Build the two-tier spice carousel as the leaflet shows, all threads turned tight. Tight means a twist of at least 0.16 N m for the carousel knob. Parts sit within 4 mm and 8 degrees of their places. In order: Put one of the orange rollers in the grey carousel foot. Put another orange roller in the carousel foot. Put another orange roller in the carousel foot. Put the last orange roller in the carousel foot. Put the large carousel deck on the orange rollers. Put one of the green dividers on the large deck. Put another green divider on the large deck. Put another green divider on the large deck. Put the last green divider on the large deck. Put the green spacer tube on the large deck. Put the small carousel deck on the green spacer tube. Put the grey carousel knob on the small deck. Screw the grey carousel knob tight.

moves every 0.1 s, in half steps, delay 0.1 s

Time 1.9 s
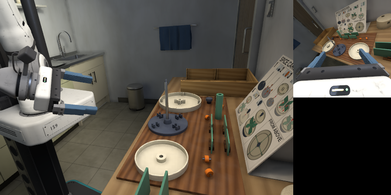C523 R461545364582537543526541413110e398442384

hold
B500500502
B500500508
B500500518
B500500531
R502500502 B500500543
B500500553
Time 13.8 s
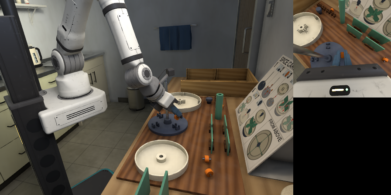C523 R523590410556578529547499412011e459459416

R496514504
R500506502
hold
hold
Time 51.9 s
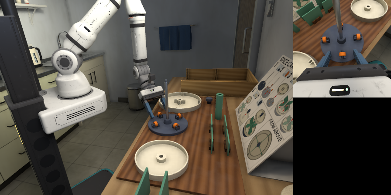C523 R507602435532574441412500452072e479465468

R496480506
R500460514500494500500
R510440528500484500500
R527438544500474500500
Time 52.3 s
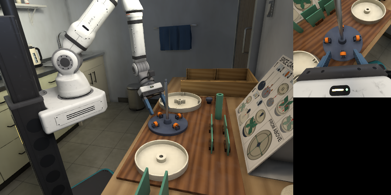C523 R507596437534574442414500450072e475462468

R547454559498466498500
R559472567498462498500
R561484571498460498500
R555488575498460498500
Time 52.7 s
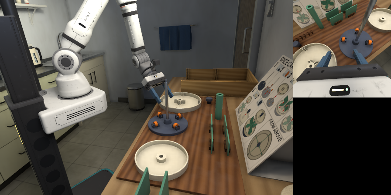C523 R518587450549573452430500428072e466454472

R553492577498460498500
R549498583500460498500
R545502585500460498500
R535510578500464498500
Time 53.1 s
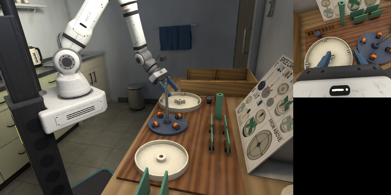C523 R528587466561572467452500412072e466455477

R529518566500470498500
R521522544500476500500
R514524524500484500500
R508518508500490500500
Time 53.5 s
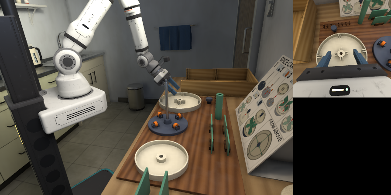C523 R532591476566571477468499405072e469459480

R504512502
R502504500
hold
R500500500
hold
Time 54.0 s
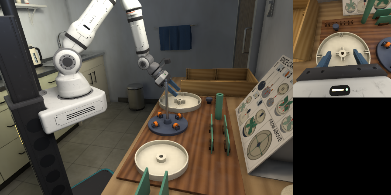C523 R533592477567571479470500405072e471460480

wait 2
R504518498500498500500
R510536496
R516548496
R516546496
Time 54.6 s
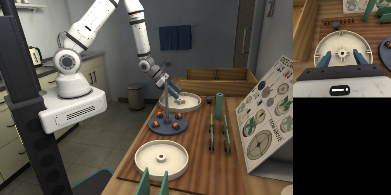C523 R534597476567571479471499404072e474463481

R512536496
R508526496
hold
R500504500
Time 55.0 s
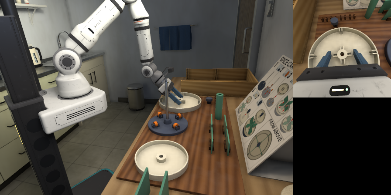C523 R537604476567571479471500404072e480470482

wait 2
R500500500502500500460
R500500500502500500460
R500500498500500500460
R500498500500500500460
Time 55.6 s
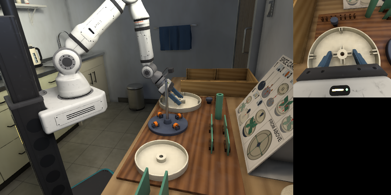C523 R537604476567572480471500404064e481470481

R500498500500500500490
R500500500500500500490
R500492500500500500490
R500478500
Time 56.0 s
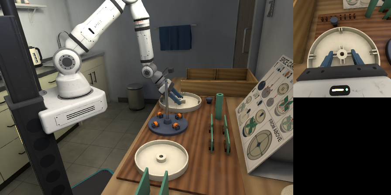C523 R537604476567572480471500404058e480470481

R498454496500506500500
R496430490498518498500
R494412486498528498500
R492406482500534500500
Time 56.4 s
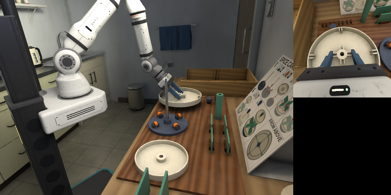C523 R536592474565571472461500408058e472461480

R490406476500536500500
R488410470500538500500
R486414468500538500500
R486416464500538500500
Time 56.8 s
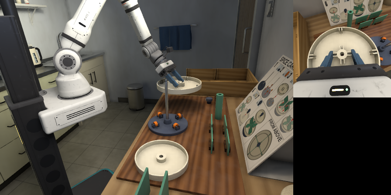C523 R534576469557572459442500419058e462453478

R485420460498538500500
R481424458498538500500
R481428456500538500500
R479430452500540500500
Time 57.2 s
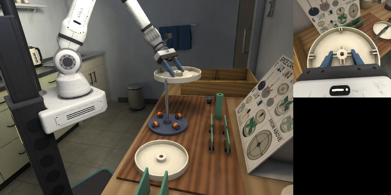C523 R531561462544571446423500436058e452446473

R479434448498540500500
R477438446498540500500
R475444444498538500500
R475448440500538500500
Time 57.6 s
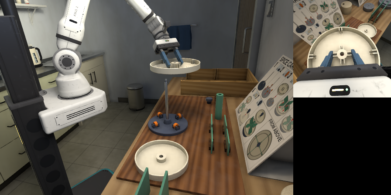C523 R526547450526571435407500463058e445442468

R473456436498538500500
R473462434498540500500
R471474432498540500500
R471484430500538498500
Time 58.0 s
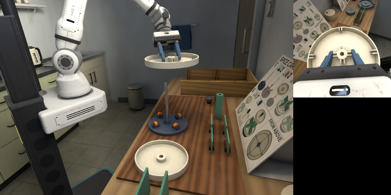C523 R521539437507571430401499489058e443441463

R471500430500538500500
R471516434498538500500
R477528448498534500500
R482536464498528500500
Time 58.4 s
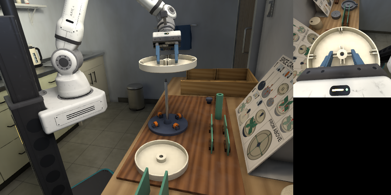C523 R516541425491571430401500512058e446442460

R488532480500522500500
R494528492500516500500
R498518498500510500500
R498510500
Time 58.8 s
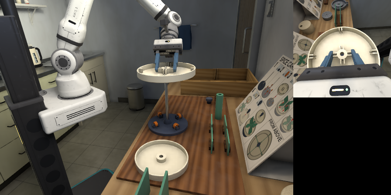C523 R514548421481571432404500527058e453445458

hold
hold
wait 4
R500506502
R500512502
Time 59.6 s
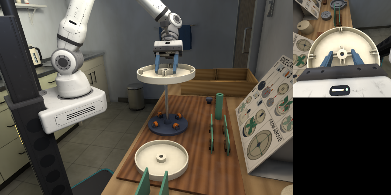C523 R513549421480571432404500527058e454446458

R500516500
R500518500
R498520500500500498500
R500524502
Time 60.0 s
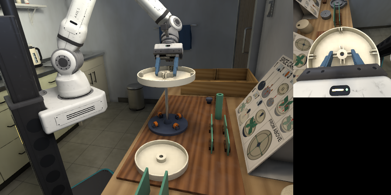C523 R513553421480571432404500527058e457447458

R500528500
R500536500
R500548500
R498562500
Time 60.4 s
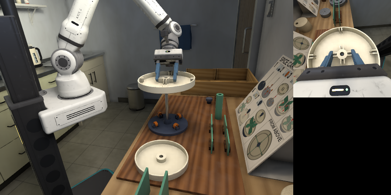C523 R513558421481571432404500527058e460449458

R498572500
R500576500
R500578500
R500578500
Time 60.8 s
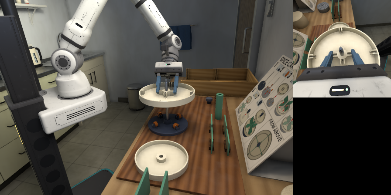C523 R513572421481571432404500527058e469455459

R500576500
R500570500
R498558500
R498544500
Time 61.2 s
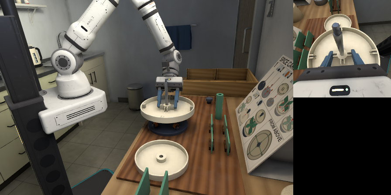C523 R513589421481571432404500528058e481466459

R500530500
R500518500
hold
hold
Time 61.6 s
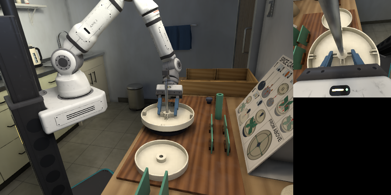C523 R513595421481571432404500527058e483469459

hold
R500502500500500500510
R500502500500500500508
hold
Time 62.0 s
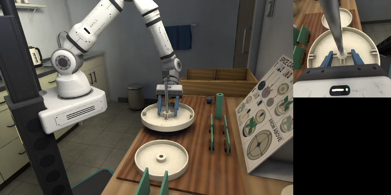C523 R513595421481571433404500527062e483469459

hold
R500498500
R502486506
R506472516
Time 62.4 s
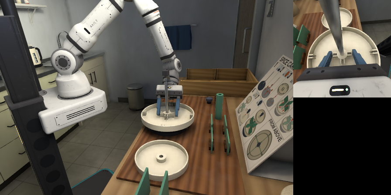C523 R513595421481571432404500527066e483469459

R518452530
R535440540
R561440545
R581448543
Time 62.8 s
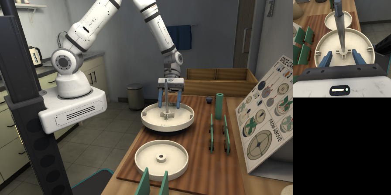C523 R518585427481571432404500527066e479465463

R598458531
R604464519
R606470501
R604476485502500500500
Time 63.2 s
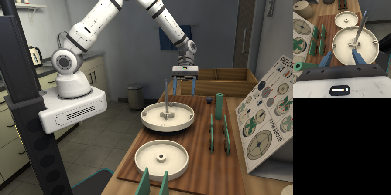C523 R538577433481571432404500528066e484470465

R597484459
R585490435502500498500
R559502411502500498500
R535510396502500498500
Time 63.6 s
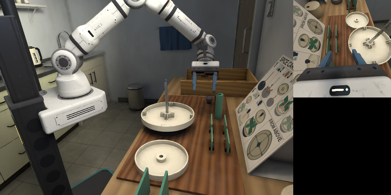C523 R555574426480572434404500528066e490477461

R507520390502500498500
R489526392502500498500
R471532396
R461534403502502500500
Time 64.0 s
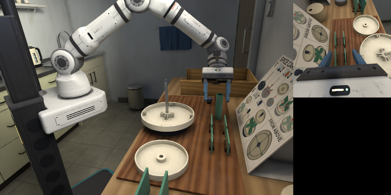C523 R558577406481573435404500528066e493482450

R459536421
R465532442
R477528462
R484522478
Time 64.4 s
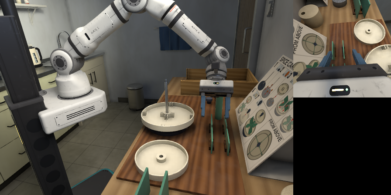C523 R551584389480574436404499529066e491482440

R492514488
R496508496
hold
hold
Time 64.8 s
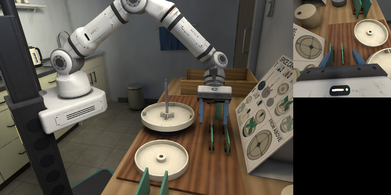C523 R549587386480574436404499529066e491483438

hold
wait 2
R500502498500500498460
R498508496500500498460
R498516494500500500460
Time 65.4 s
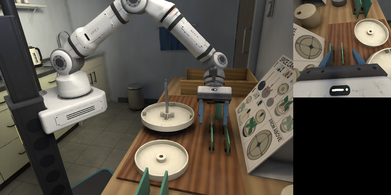C523 R549588386481574436404500529060e492483438

R498524492500500500460
R498536488
R496544486
R496540488
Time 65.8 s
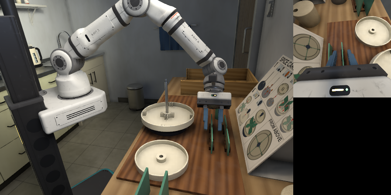C523 R548594384480574436404500529029e493485437

R498528492
R498514496
hold
hold
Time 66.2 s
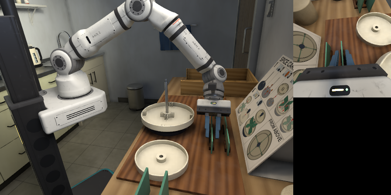C523 R548599382481574436404500529020e495490435

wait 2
R500500500502500500480
hold
R500498500500500500500
hold
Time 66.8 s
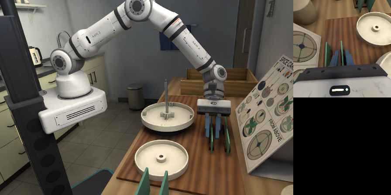C523 R548599382481575436404500529011e495489435

R500500500
hold
R500498500
R500486500
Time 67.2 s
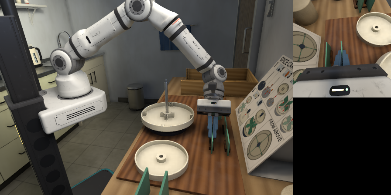C523 R548599382481575436404500529003e495489435

R502466500
R512436504498498494500
R526416514498496488500
R525412544498494488500
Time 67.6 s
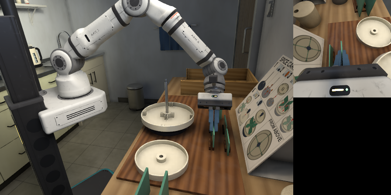C523 R549590383483575435404503528003e493485436

R515424572498492492500
R493444594500492494500
R471460604
R449476603504500500500
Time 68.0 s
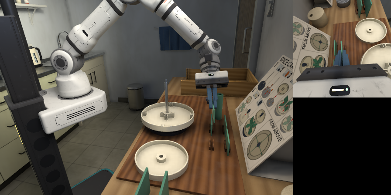C523 R550575400491575435403509523003e484471447

R437486601
R429494597504504502500
R421498593502504504500
R415506587502504506500
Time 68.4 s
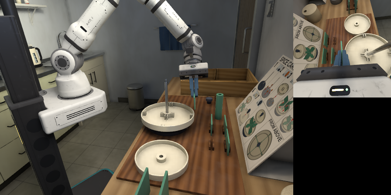C523 R538573418490576436403508524003e479464455

R415514581500504508500
R423520565500502508500
R437522547500502510500
R456524527500502508500
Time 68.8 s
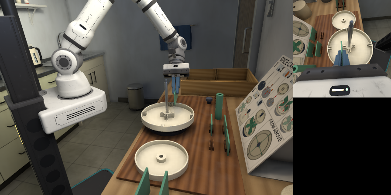C523 R521576434485575436403503525003e473459464

R474524516500504506500
R488518508
R496510502500502502500
hold
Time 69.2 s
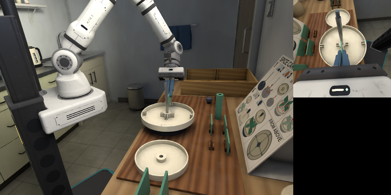C523 R517580436482575436404500527003e474460466

hold
hold
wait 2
R500506502
R500514502
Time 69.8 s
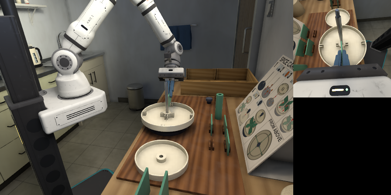C523 R517580436482575436404500527003e474460466

R500518500
R502520500
R500524500
R500528500
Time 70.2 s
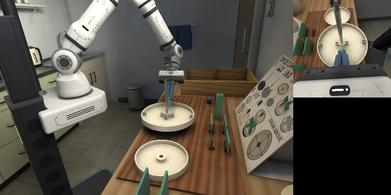C523 R517584436482574436404500528003e476462466

R500524500
R500516500
R500508500
hold
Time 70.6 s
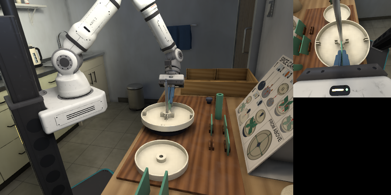C523 R517588436482574436404500527003e479465467

hold
R500504500500500500517
hold
hold
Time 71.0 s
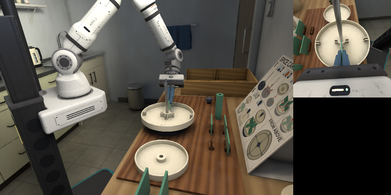C523 R517589436482574435404500527011e480466467

hold
hold
hold
R500492502
R502478506
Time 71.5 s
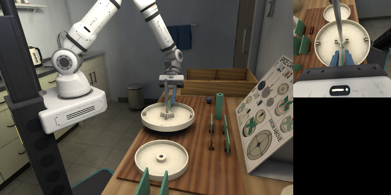C523 R518589436482574436404500527020e479465467

R510458504
R522440492
R538440467
R555460437
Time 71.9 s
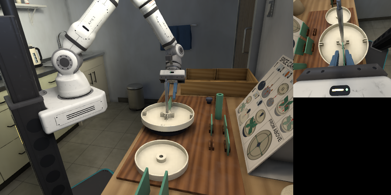C523 R521580436482574436404500527020e475461465

R567484415502502500500
R571498407
R569502405504500500500
R569506407504500498500
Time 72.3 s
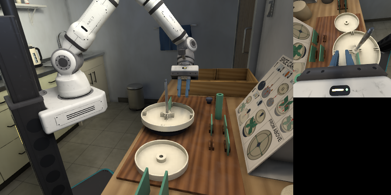C523 R532576421481575437404500528020e479464457

R571510407
R571514407502500498500
R571516409502500498500
R571520409502500498500
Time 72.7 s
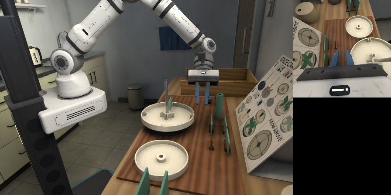C523 R548578400481577439404499529020e488476444

R563526419502500498500
R551532433
R533532452
R518528472
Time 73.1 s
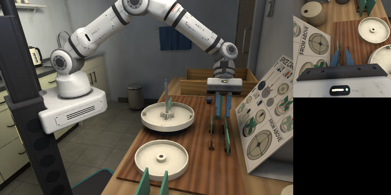C523 R559584385481578441404499530020e494488436

R508522486
R504514494
hold
R500502500
